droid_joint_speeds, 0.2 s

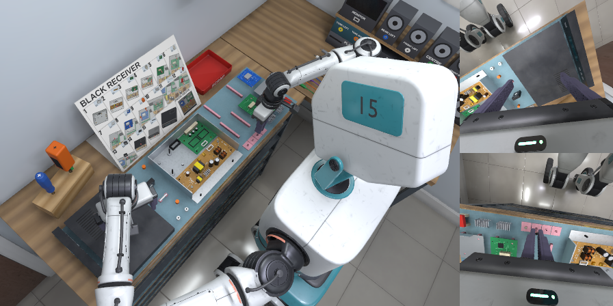R joints 100 58 -110 124 88 -77 63, 370 -238 67, 1 0 -100, -4 100 0, 8. L joints 106 69 -102 113 94 -86 26, 428 328 145, 8 -2 -100, 30 95 0, 128. Torso joints 341. Base. Camera 108 455 1109, 23 -44 -87, -75 -65 14

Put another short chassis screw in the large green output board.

[0.28, -0.29, 0.35, -0.22, 0.51, -0.37, 0.02, 1.00, 0.00, 0.00, 0.00, -0.01, 0.01, -0.01, -0.01, 0.00, -0.004, 0.000, 0.000, 0.00]
